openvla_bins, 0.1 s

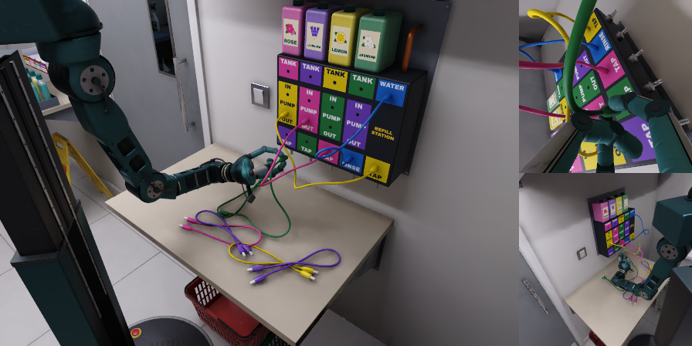R 68 -37 1121, 96 -26 -15, 5 -35 94, 23, tips 0 29 106, 12 7 149, -14 8 150. Base. Camera 1713, -2 -83 -56

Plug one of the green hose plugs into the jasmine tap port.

139 120 125 128 129 126 14 128 128 128 128 128 128 128 128 128 128 128 128
